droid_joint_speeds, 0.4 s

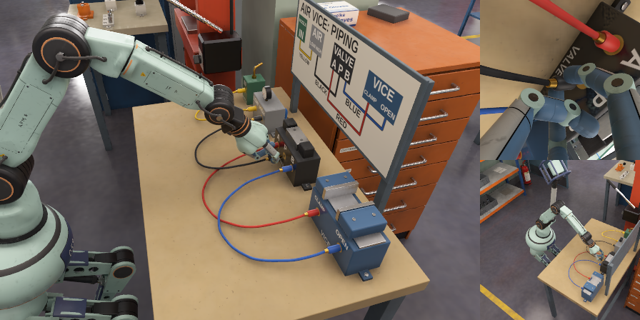R joints 5 20 93 14 19 -18, 650 -40 55, 59 1 -81, 81 3 59, 21, tips 0 28 101, 14 5 145, -12 2 143. Torso joints 106. Base. Camera 342 -771 711, 22 73 -64, 96 -28 1

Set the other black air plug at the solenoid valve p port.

[0.00, 0.03, -0.02, 0.06, -0.01, -0.05, 0.96, 0.000, 0.000, 0.000, 0.000, 0.000, 0.000, 0.000, 0.000, 0.000, 0.000, 0.000, 0.000, 0.000]
